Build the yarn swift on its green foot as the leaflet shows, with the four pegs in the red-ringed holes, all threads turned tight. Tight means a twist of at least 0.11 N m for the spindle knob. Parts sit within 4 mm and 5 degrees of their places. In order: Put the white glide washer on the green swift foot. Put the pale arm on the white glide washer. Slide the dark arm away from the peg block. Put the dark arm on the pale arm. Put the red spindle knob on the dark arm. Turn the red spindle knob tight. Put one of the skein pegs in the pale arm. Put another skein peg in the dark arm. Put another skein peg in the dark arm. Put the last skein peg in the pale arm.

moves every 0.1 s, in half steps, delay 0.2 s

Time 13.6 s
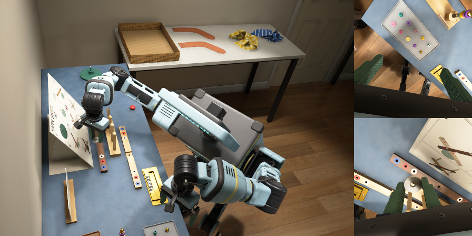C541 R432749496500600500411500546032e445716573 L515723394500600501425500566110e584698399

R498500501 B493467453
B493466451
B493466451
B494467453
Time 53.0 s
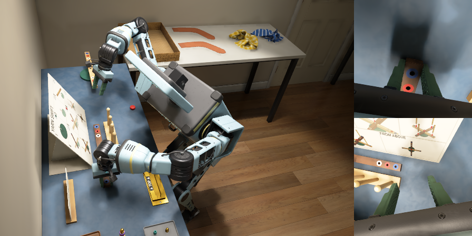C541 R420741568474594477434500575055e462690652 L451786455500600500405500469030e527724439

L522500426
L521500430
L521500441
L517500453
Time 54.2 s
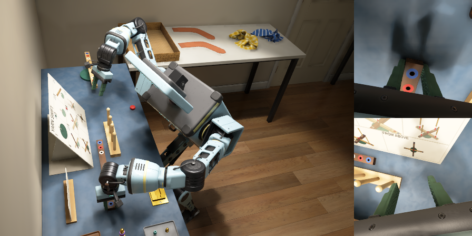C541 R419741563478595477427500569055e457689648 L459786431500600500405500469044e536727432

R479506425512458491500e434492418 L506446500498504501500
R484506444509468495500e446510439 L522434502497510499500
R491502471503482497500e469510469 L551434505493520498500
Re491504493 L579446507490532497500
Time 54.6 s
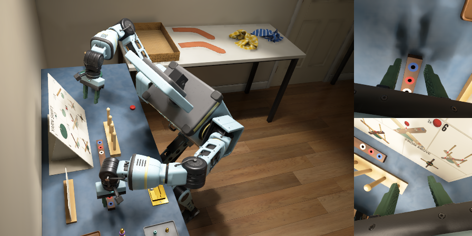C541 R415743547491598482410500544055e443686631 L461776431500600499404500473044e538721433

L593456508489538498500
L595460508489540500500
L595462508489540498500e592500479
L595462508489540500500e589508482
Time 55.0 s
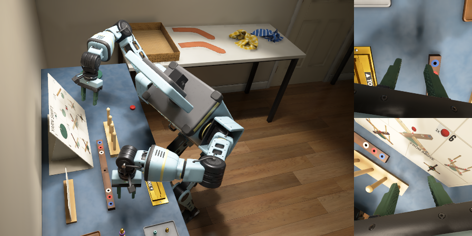C541 R414743547492598481409500542055e442687630 L479765432499600491400499499044e557716428

L593462508489540500500e591508488
L592460507488540502500e588518491
L593462508488540502500
L593464508490540502500e591530498
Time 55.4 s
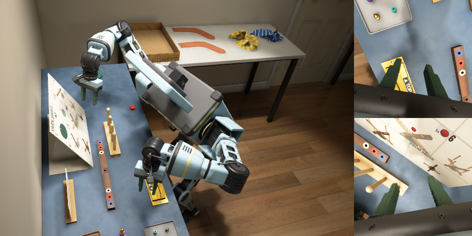C541 R414743547492598481409500542055e442687630 L500756434494598482404499529044e577718425

L593462508491540503500e587534504
L593462508491540503500e591536509
L590460507491540505500e585536516
L584464507491538505500e580536520
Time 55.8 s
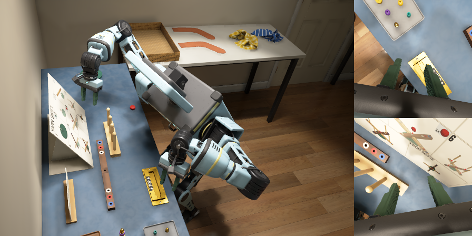C541 R414743546492598481409500542055e442687630 L520748436484596477418500557044e597725426

L569472507493530505500e563530520
L549480505495520504500e544522516
L525490504498512501500
L509496501
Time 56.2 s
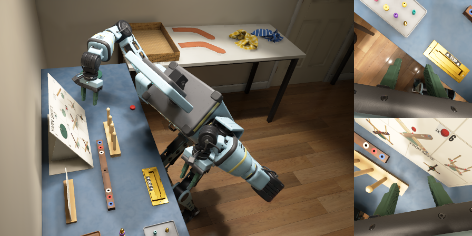C541 R414743547492598481409500542055e442687630 L535742437475594477432500574044e611732430

hold
hold
hold
B500504503
B500510508
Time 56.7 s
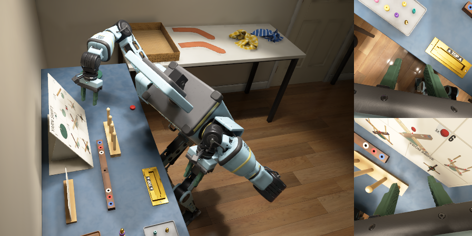C541 R414743547492598481409500542055e442687630 L536741437475594477434500575044e612732430

B499517514
B499522518
B499527522
B499531525
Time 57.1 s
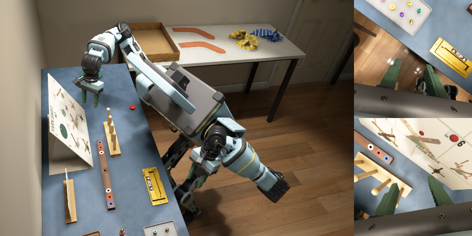C541 R418743539493598481408500539055e444687621 L543741433476594476432501573044e621732428

B499533527
B499534527
B499533526
B499530525
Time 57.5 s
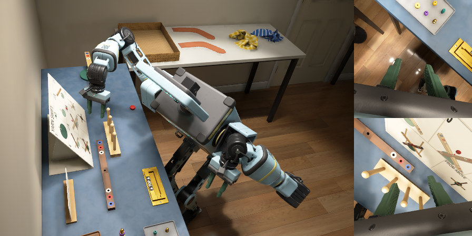C541 R431743519494598481405500532055e450687602 L563741423477594475426500568044e642732424

B499526522
R498500501 B499522518
B499516513
B499509507
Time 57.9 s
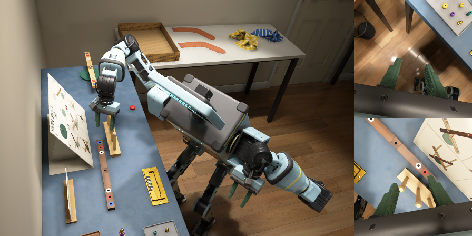C541 R443743501495598480403500525055e456687587 L583741415479594473422500562044e660732422

R497500503500500500500
R497502503
hold
hold
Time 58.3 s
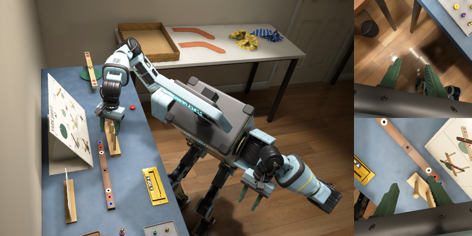C541 R447743497495598480403500523055e458687584 L588741413479594473421500561044e664732421

hold
hold
hold
R500514483504490499500e484508478
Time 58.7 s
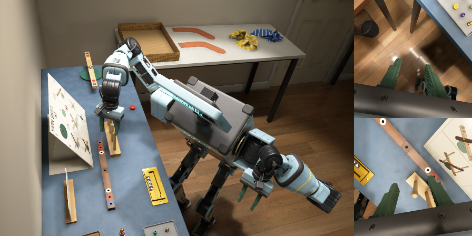C541 R447743497495598480403500523055e458687584 L588741414480594473421500561044e663732421

R501530463508480499500e466518453
R500548442510470498500e453530426
R498558430513462500500e451538407
R495568429515456501500e456544397
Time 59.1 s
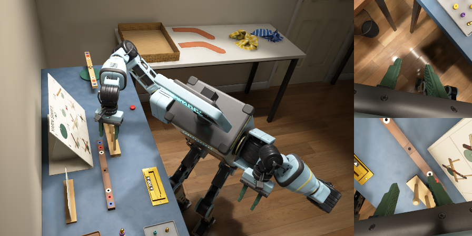C541 R447749489499599485400500509055e451690574 L588741414480594473421501561044e663732421

R494570436518454502500e461552401
R490562457513460501500e469552426
R489546476509468501500e483534455
R492524490505482502500e494514479
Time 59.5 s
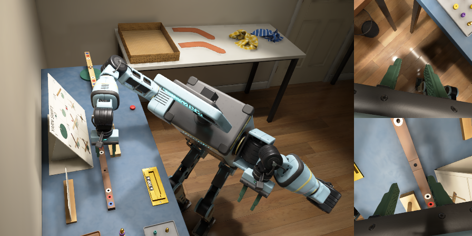C541 R445763476501600498403500477055e443701554 L588741413480594473421501561044e663732421

hold
hold
hold
hold
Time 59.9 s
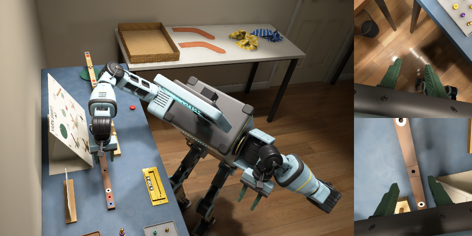C541 R444766475500600500405500469055e442703551 L588741414480594473421500561044e663732421

hold
R503512490e495512491
R506526481e489526481
R509544471e486534469
R509556467e486540467
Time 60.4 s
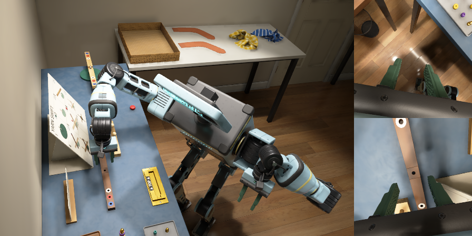C541 R445768474500600500405500469055e442704551 L588741414480594473421500561044e663732421

R507560474e489536470
R505554483
R502542493
R501532497
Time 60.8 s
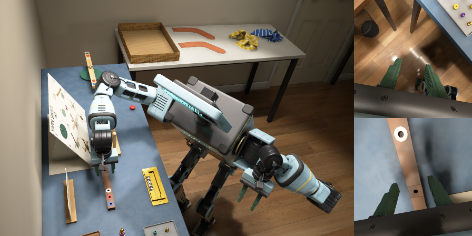C541 R446781467500600501405500469055e439712542 L588741413480594473421500561044e663732421

R500518500
hold
hold
hold
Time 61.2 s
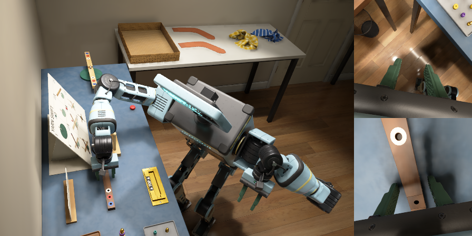C541 R446786467500600500405500469055e438714541 L588741414480594473421500561044e664732421

R500500500500500500460
R500500500500500500460
R500500500500500500460
R500500500500500500460
R500500500500500500470
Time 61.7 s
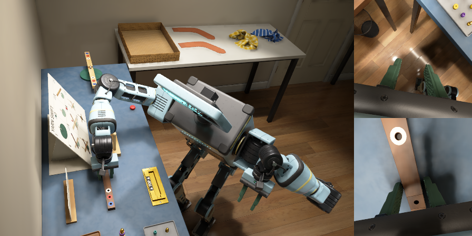C541 R446785467500600500405500469029e438714542 L588741414480594473421500561044e664732421

hold
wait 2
R500482500
R501462502
R498438505
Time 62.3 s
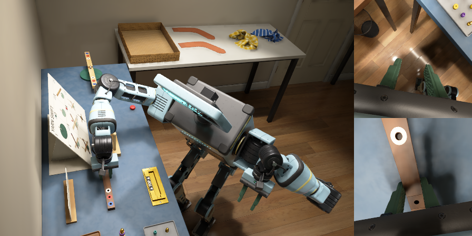C541 R446784467500600500405500469029e438714542 L588741413480594473421500561044e664732421

R494424513
R489418528
R484418542
R482420549500498500500
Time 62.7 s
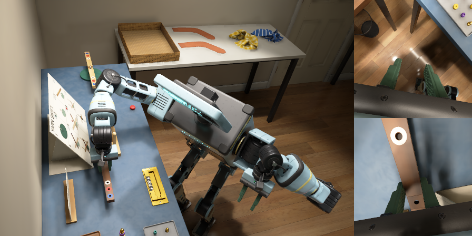C541 R445769470500600500405500469029e440708547 L588741413480594473421500561044e664732421

R481424554500494500500
R479430559500490500500
R477436564502486499500
R476444567502482499500e497508555
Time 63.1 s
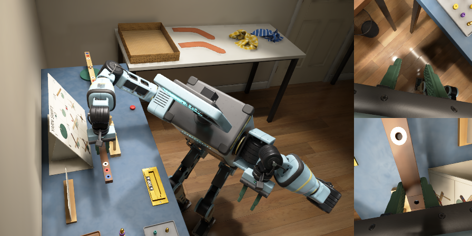C541 R441752482500600499406500465029e440704560 L588741413480594473421500561044e664732421

R475452565500478500500
R480462554500482500500
R487472539503486501500
R494486519
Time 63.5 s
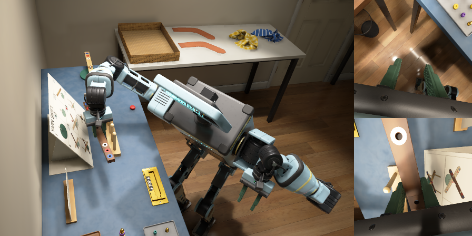C541 R436742496500600499412500452029e440706571 L588741414480594473421500561044e663732421

hold
R500500500500500500500
hold
hold
B498497500
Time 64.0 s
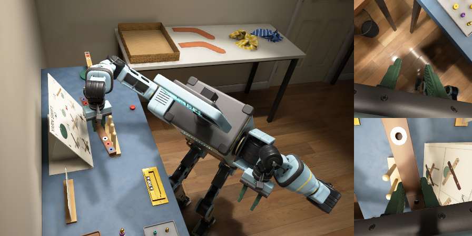C541 R435740499500600500414500449029e440706573 L588741413480594473421500561044e663732421

B494493500
B489489500
B484485500
B480480500
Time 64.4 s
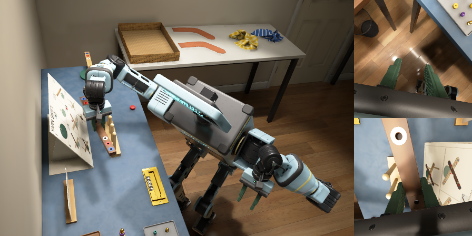C541 R435740501500600500414500449029e439706576 L587741416480594473421500561044e663732425

B477476500
B473473500
B470470500
B468467500
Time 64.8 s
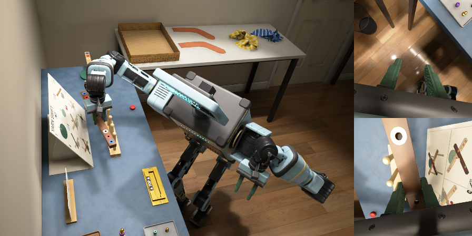C541 R433740514500600500414500450029e437706590 L585741429480594473421500561044e661732439

B466465500
R498500501 B465464500
B464464500
B463463500
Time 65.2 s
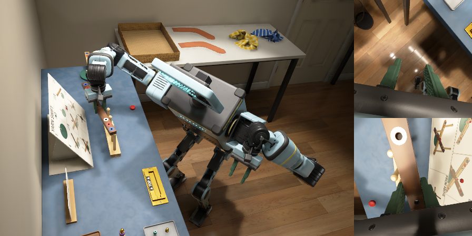C541 R430740534500600500414500450029e434706611 L582741449480594473421500561044e658732460

B463463500
B465464500
B466466500
B468467501
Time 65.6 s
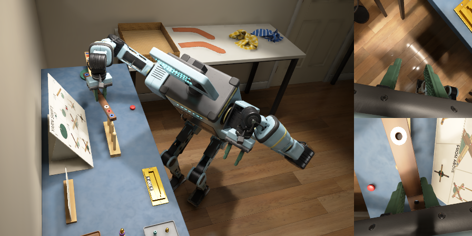C541 R427740557500600500414500450029e431706634 L579741472480594473421500561044e655732482

B470470501
B473473500
B477476499
B481480500
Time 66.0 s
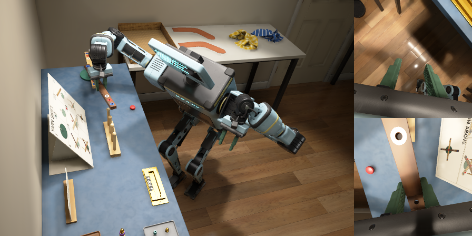C541 R424740576500600500414500449029e429706652 L577741492480594472420501561044e652732501

B484484500
B488489500
B493493500
hold
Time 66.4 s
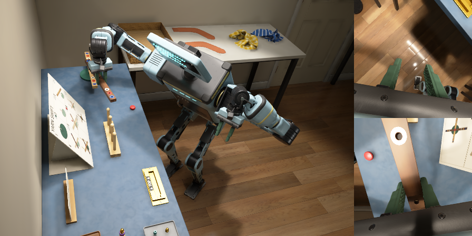C541 R423740588500600500414500449029e427706662 L575741503480594472421501561044e651732511

hold
hold
hold
hold
